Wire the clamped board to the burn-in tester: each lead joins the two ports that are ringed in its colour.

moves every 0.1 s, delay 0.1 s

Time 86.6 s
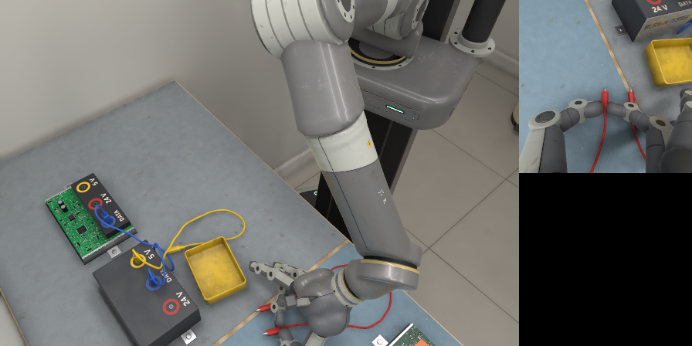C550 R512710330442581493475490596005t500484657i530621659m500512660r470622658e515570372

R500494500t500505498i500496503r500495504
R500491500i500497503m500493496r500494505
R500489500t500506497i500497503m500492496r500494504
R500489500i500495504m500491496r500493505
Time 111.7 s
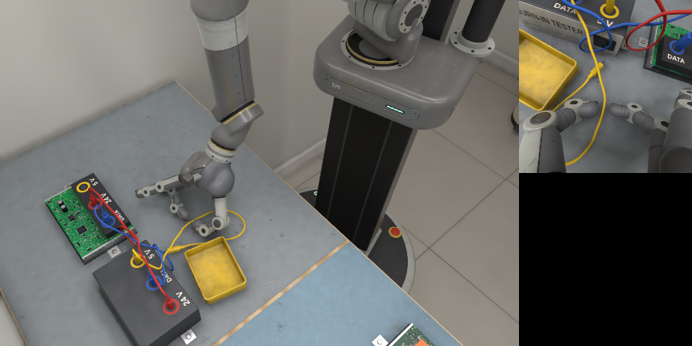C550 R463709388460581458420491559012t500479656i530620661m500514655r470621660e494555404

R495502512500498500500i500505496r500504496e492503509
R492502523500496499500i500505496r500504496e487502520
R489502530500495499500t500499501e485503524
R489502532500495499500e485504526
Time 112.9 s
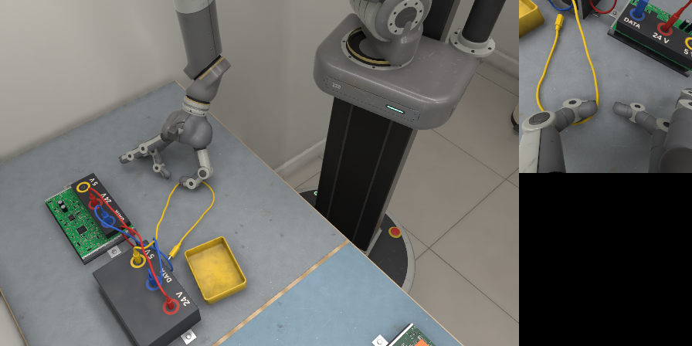C550 R451710420469581450409491541024t500475658i530623658m500522660r470623658e482558426

R494503520501497500500r500505493
R496503513t500501501r500505492
Rr500506491
Rt500502501r500503494
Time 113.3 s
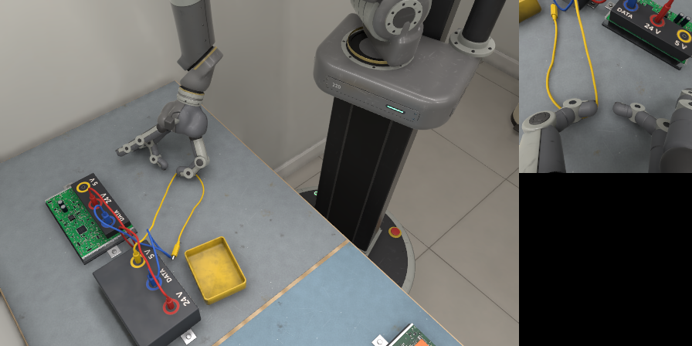C550 R449709426472581449408491538024t500475658i530623658m500522660r470624657e480560431

Rr500502497
Rr500501499
Rt500502500r500497503
R498503504
R497503507500499500500r500499501
R495503512500497500500r500500499
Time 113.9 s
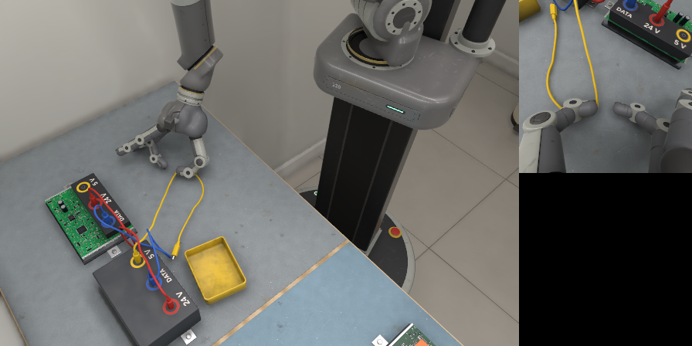C550 R449709426471582450408491538023t500475659i530623658m500522660r470622659e480560431

R492503518500496500500
R491503522500495500500t500501499r500502498
R490503525500495500500r500506494
R490503527500495499500
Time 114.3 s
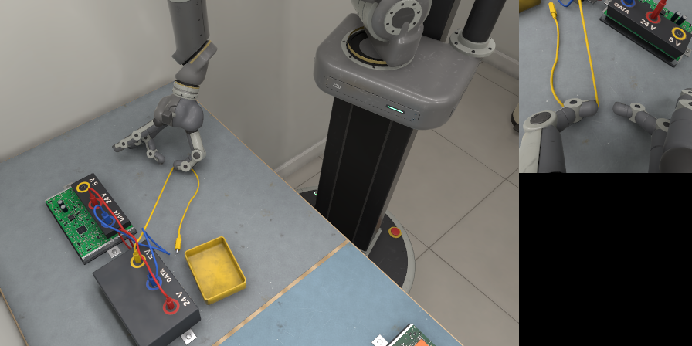C550 R446709432474581448405490531024t500475659i530623658m500522660r470620662e478562436

R490503530501495499500r500507493
R490503531501495499500t500504498r500507493e493511512
R491504531501496500500t500506497r500507492e493511511
R493504530t500508495r500506494
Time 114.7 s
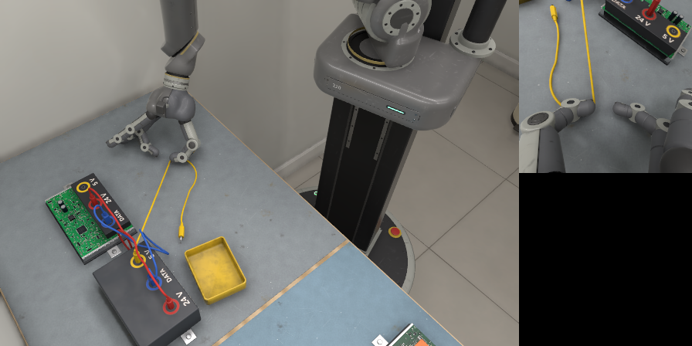C550 R442709437480581444403492523028t500471661i530623658m500522660r470622660e476564439

R496505527t500510494r500505495
R498505524503499501500t500511493
R499505523503499501500t500512492
Rt500513491
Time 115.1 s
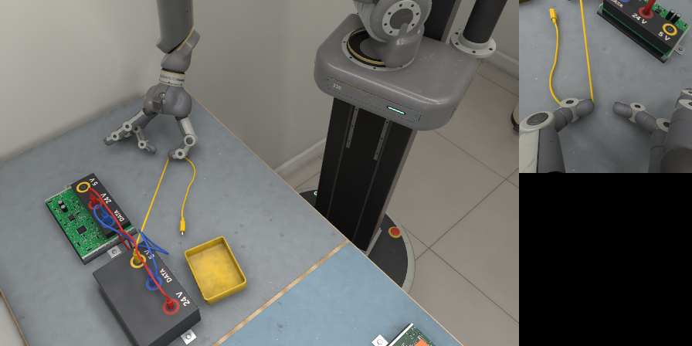C550 R441709439481580444403492522029t500470661i530623658m500522660r470622659e475565440

R498505523503500501500t500509491m500505500
R495504518503502501500t500509491r500502498
R492504512503504501500t500509491r500503498
R489503503502506501500t500510491r500503497
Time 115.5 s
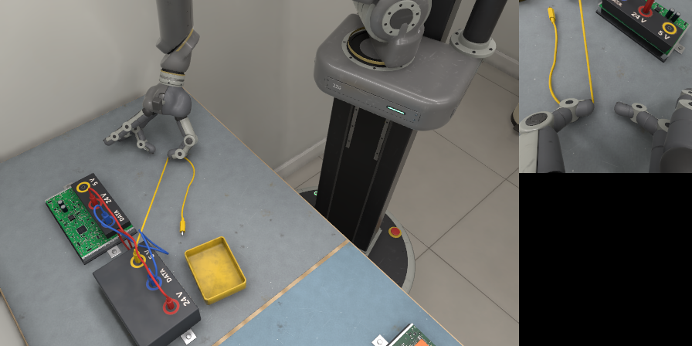C550 R440709439480581444403492524033t500470660i530623658m500525660r470622659e476565439

R486502495502508501500
R487499484501508501500r500502497
R491496474500506500500
R498490471t500499502r500501500
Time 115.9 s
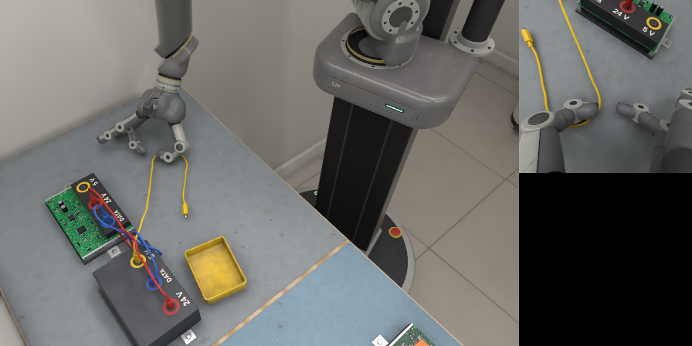C550 R435710436472581449407491535025t500478652i530623658m500527660r470625656e477563437

R504483474500499500500t500494505r500499501
R508474478500496501500t500493506r500499502e518477484
R510470483500495500500
R508476488500496500500
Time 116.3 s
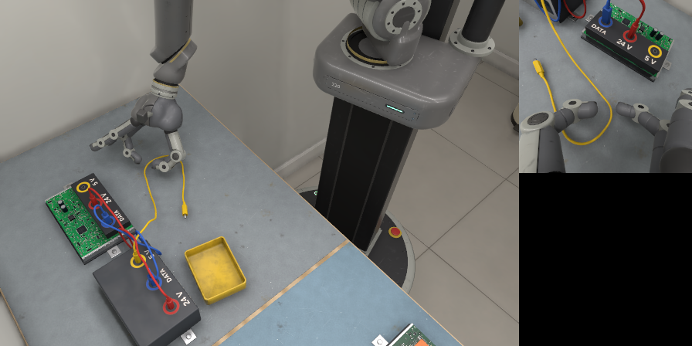C550 R437700423473581449406490534030t500474656i530623658m500527660r470625656e485553428

R504485493500498500500t500498501
R502493497
hold
hold
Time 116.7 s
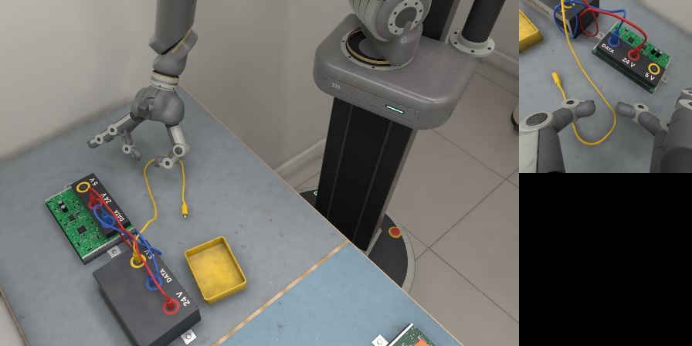C550 R439695420474582448406490531032t500472658i530623658m500527660r470625657e488549428

hold
R499498500502497500500
R499496500505493501500
R500492500510488502500
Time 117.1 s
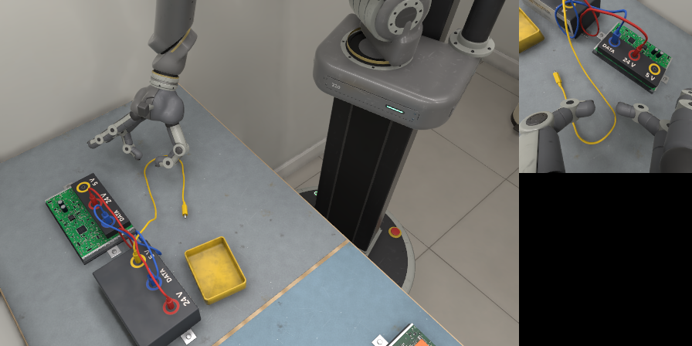C550 R439694420475582448405490530032t500472658i530623658m500527660r470625657e488549427

R501489499513483503500
R502485498515477503500
R503483499516473502500
R504483499515471501500
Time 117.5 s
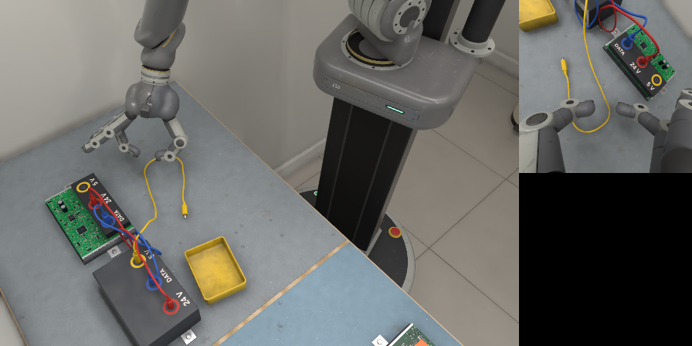C550 R439690420484589458401483502032t500471658i530623658m500527660r470625657e495545420

R506483499514469500500
R507484499511468500500
R508485498508468499500
R510486498505468499500
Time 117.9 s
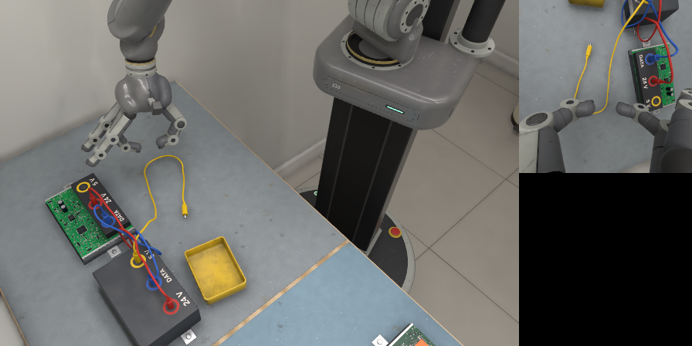C550 R442682420498596473412485455032t500471658i530623658m500527660r470625657e502541411

R511487497502467500500
R514491495500467501500
R514494493498468501500
R514499491496468502500
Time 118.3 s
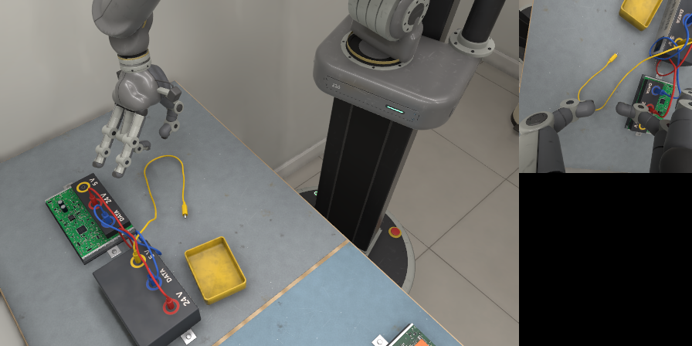C550 R447677419509597479445487417032t500471658i530623658m500527660r470625657e506539410

R513503490494468503500
R512507489493469504500
R510509489492469505500
R508512490491469506500
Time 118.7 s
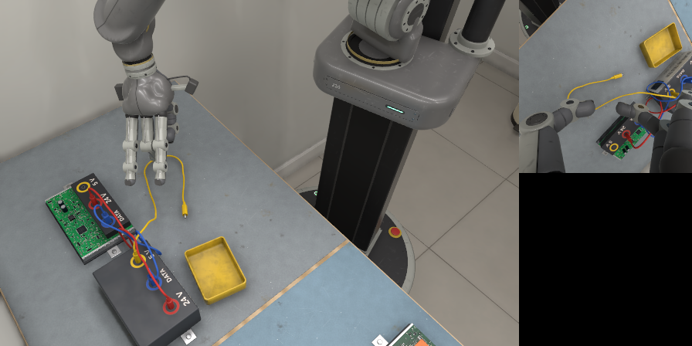C550 R453678415515596477491478403032t500471658i530623658m500527660r470625657e506538411

R506513491490470506500
R506514491490471507500
R505514491489470509500
R505514491488470510500
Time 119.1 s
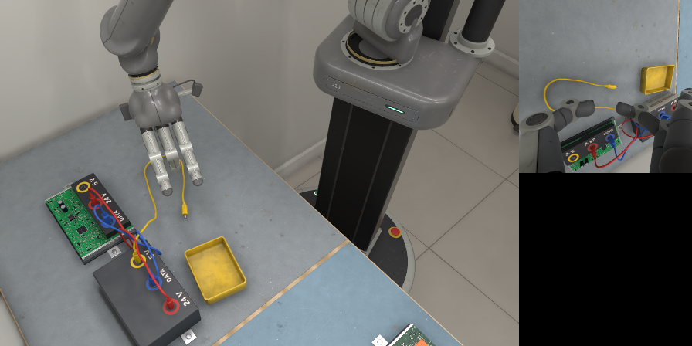C550 R457684410519594470543465417032t500471658i530623658m500527660r470625657e501541415

R503514491488472510500
R503515492488472511500
R503515492488472512500
R503516493488472513500
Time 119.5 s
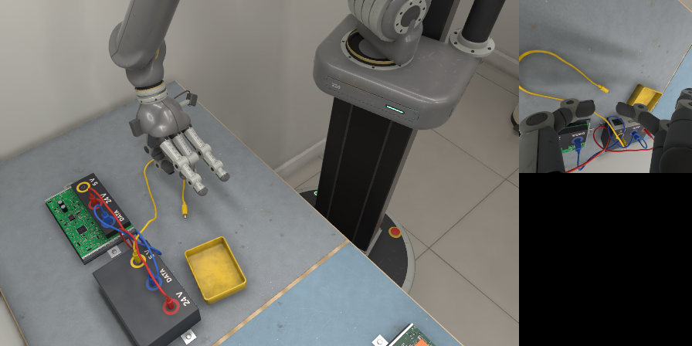C550 R458691406519590462579463452032t500471658i530623658m500527660r470625657e494545420

R503516493488472513500
R502516493488473514500
R502516494488474514500
R502514495489477512500e486512516
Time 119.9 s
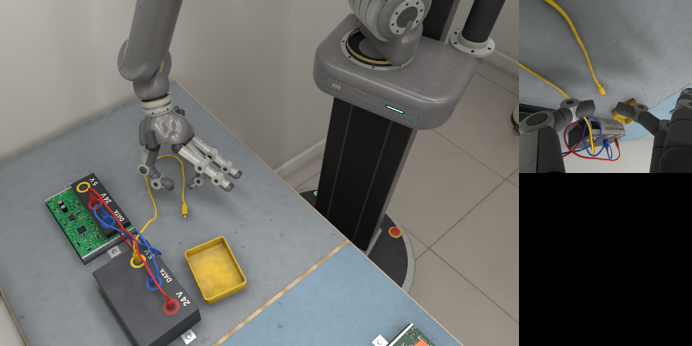C550 R460698402520586454597476495032t500471658i530623658m500527660r470625657e488550426

R501511496491481510500
R501508498494488507500
R501504499497494505500
R501502499499497502500
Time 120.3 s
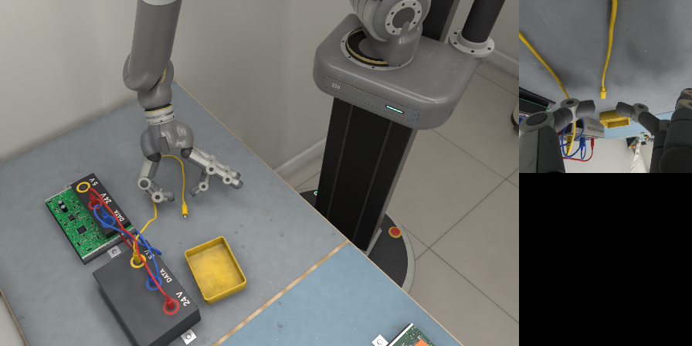C550 R460702401520583449597490522032t500471658i530623658m500527660r470625657e484554430

hold
hold
hold
hold
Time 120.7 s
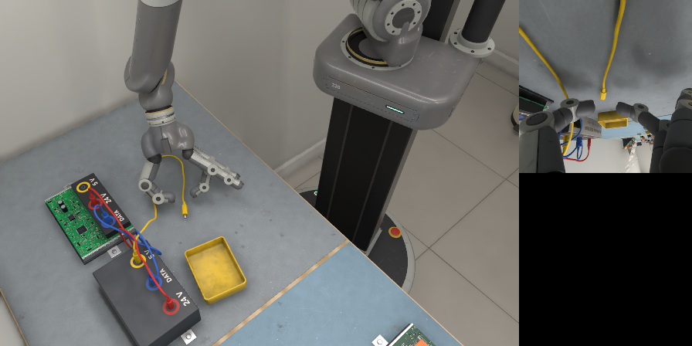C550 R460703401521583449597491524032t500471658i530623658m500527660r470625657e484554430

R500505500t500505500m500495500
R500511499
R501515499t500505500m500495500
R501515499500501501500t500503500m500495500
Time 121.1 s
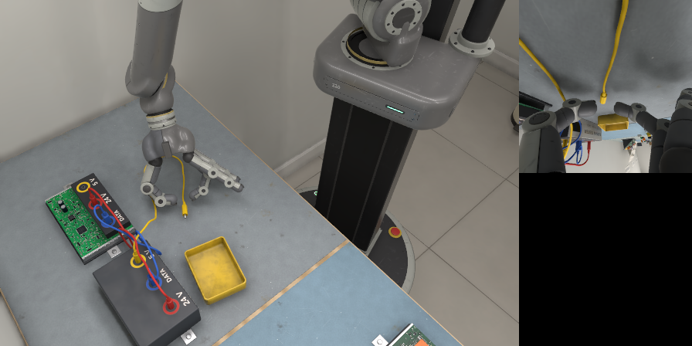C550 R460707400521583449597490524023t500476658i530623658m500522660r470625657e482557429

R501513500t500502500m500495500
R500509500t500503500m500495500
Rt500503500m500495500
Rm500495500
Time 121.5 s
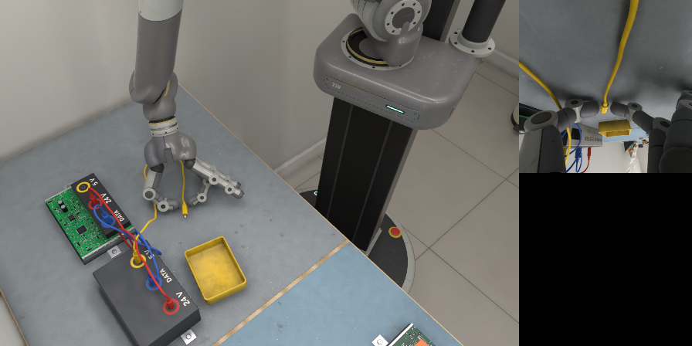C550 R460710400519584449597492523014t500479657i530625657m500516660r470625657e480559429

Rt500503501m500495500
Rt500503501m500495500
Rt500504501m500495500
R502503501t500504501m500501500
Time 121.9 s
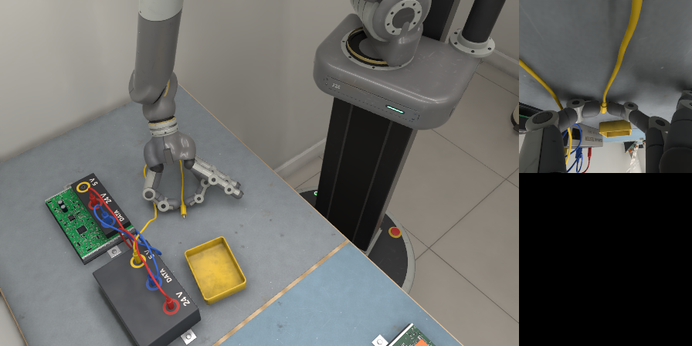C550 R460710400519584449597492523007t500481657i530625657m500511660r470625657e480559429

Rt500504501m500502500
R502502500t500502499i500499500m500494497
R503501500i500498502r500498502
Ri500498502r500497502
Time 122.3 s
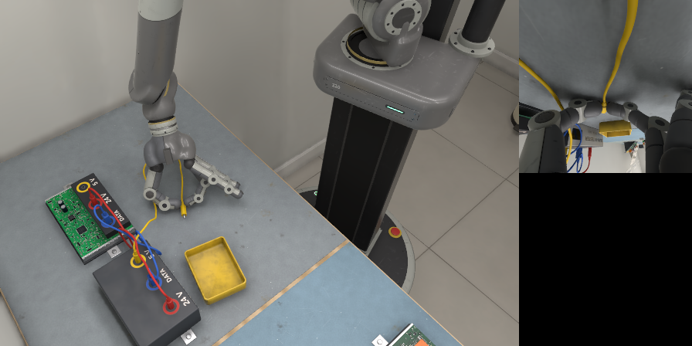C550 R460710400519584449597491523005t500482658i530623659m500510660r470624657e480559429

Rt500503498i500498502m500494497r500497503
R501500500t500504498m500493497r500497503
R501498500t500505498i500497502r500495504
R501494500i500497503m500492496r500498502
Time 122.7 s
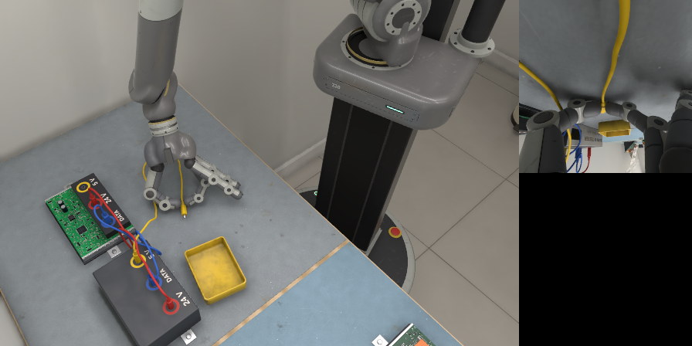C550 R460710401520584449597491523005t500481658i530622659m500509660r470621660e480559429

R500490500t500506497i500497502m500491495
R500489500t500507497i500495504m500490495r500502498
R500489500i500494505m500489494r500499501
R500491500t500508496i500492506m500488493r500498502
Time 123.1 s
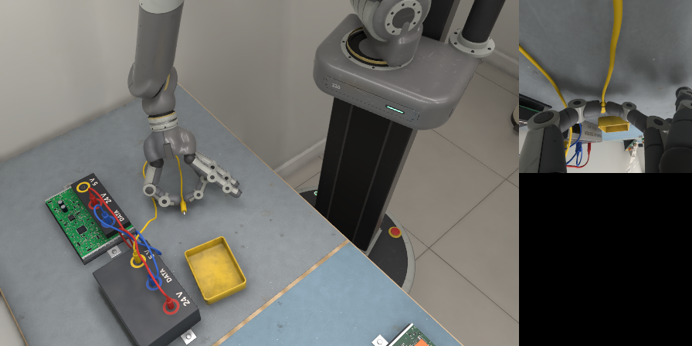C550 R461706400520584449597491523005t500482658i530617663m500510660r470616664e482556429

R500494500i500495504m500487493r500498501
Rt500509495m500486492r500498501
Ri500498501r500497502
Rt500510495i500499500m500485491r500493504
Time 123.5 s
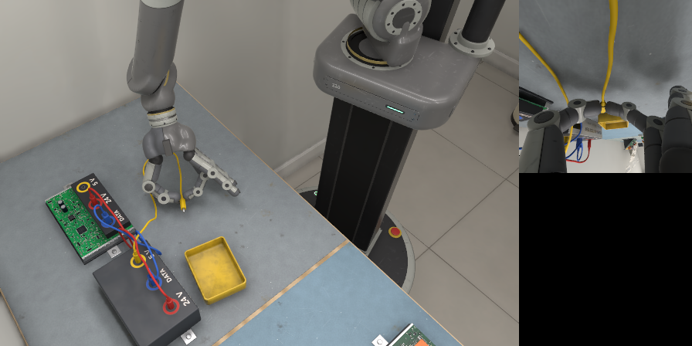C550 R461704400520584449597491523004t500482658i530611668m500509661r470613666e484554429

Rt500510494i500499500m500484490r500493505
R500498500t500511494i500495503r500493504
R499496500i500492505m500483489r500494504
R499493500500501499500t500512493i500492505m500482488
